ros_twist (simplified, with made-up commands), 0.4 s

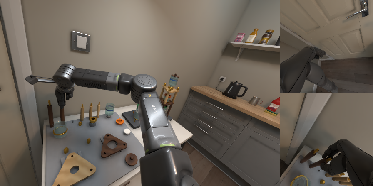R 654 -408 139, 0 0 -100, 87 -50 0, 12, tips 16 32 125, 22 60 126, 4 58 127, -10 41 66, -21 39 60. L 568 79 383, 0 0 -100, -100 0 0, 96, tips 15 12 123, 21 -106 124, 4 -106 125, -13 -107 122, -28 -104 102. Base. Head -68 17. Camera 164 -88 495, 27 -89 -38, -90 -37 24

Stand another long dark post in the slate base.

right_twist: {linear: {x: -0.012, y: -0.003, z: 0.055}, angular: {x: 0.00, y: 0.00, z: 0.00}}
right_gripper: {position: 0.000}
right_thumb: {thumb_x: -0.002, thumb_y: 0.013, thumb_z: -0.003}
right_index: {index_x: -0.001, index_y: -0.003, index_z: 0.001}
right_middle: {middle_x: 0.000, middle_y: -0.002, middle_z: -0.001}
right_ring: {ring_x: 0.000, ring_y: 0.000, ring_z: 0.000}
right_little: {little_x: 0.000, little_y: 0.000, little_z: 0.000}
left_twist: {linear: {x: 0.000, y: 0.000, z: 0.000}, angular: {x: 0.00, y: 0.00, z: 0.00}}
left_gripper: {position: 0.096}
left_thumb: {thumb_x: 0.000, thumb_y: 0.000, thumb_z: 0.000}
left_index: {index_x: 0.000, index_y: 0.000, index_z: 0.000}
left_middle: {middle_x: 0.000, middle_y: 0.000, middle_z: 0.000}
left_ring: {ring_x: 0.000, ring_y: 0.000, ring_z: 0.000}
left_little: {little_x: 0.000, little_y: 0.000, little_z: 0.000}
cmd_vel: {linear: {x: 0.000, y: 0.000}, angular: {z: 0.000}}
head: {pan: 0.00, tilt: 0.00}
